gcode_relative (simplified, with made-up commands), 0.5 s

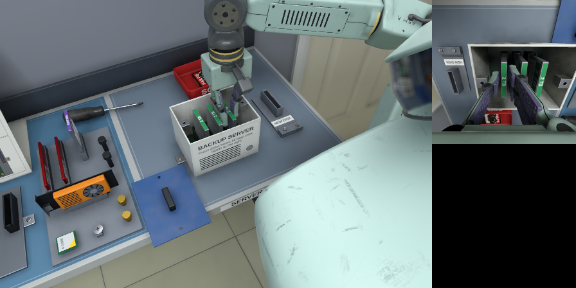R 575 27 99, 0 0 -100, 0 100 0, 18. Camera 104 249 611, 60 -24 -77, -42 -91 -4

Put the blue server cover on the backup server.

G91 G1 X-18.0 Y33.5 Z53.0 A-0.2 B0.4 C0.0 S41.9
